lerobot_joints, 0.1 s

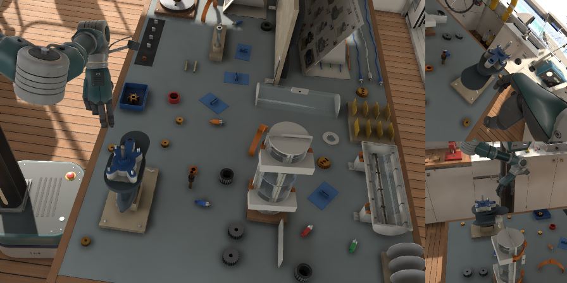R joints 96 42 -118 125 -110 106 -11, 407 -197 210, 3 -3 -100, 10 -99 3, 65, tips 15 7 124, 24 86 125, 6 87 125, -10 40 66, -22 39 60. Torso joints 831. Camera 596 -1042 1163, 9 62 -78, 100 -3 9
{"j1.pos": 95.6, "j2.pos": 41.9, "j3.pos": -118.1, "j4.pos": 125.2, "j5.pos": -110.0, "j6.pos": 105.6, "j7.pos": -10.5, "grip.pos": 67, "thumb_x.pos": 15.1, "thumb_y.pos": 6.8, "thumb_z.pos": 124.2, "index_x.pos": 23.9, "index_y.pos": 86.1, "index_z.pos": 125.4, "middle_x.pos": 5.9, "middle_y.pos": 86.6, "middle_z.pos": 124.9, "ring_x.pos": -10.2, "ring_y.pos": 40.4, "ring_z.pos": 66.1, "little_x.pos": -21.7, "little_y.pos": 38.8, "little_z.pos": 59.6, "t1.pos": 831.0}

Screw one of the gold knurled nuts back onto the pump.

{"j1.pos": 86.5, "j2.pos": 37.2, "j3.pos": -116.1, "j4.pos": 115.4, "j5.pos": -104.9, "j6.pos": 104.1, "j7.pos": 3.6, "grip.pos": 67, "thumb_x.pos": 15.1, "thumb_y.pos": 7.1, "thumb_z.pos": 124.2, "index_x.pos": 23.9, "index_y.pos": 86.1, "index_z.pos": 125.4, "middle_x.pos": 5.9, "middle_y.pos": 86.7, "middle_z.pos": 124.9, "ring_x.pos": -10.3, "ring_y.pos": 40.7, "ring_z.pos": 65.9, "little_x.pos": -21.4, "little_y.pos": 38.8, "little_z.pos": 59.6, "t1.pos": 831.3}
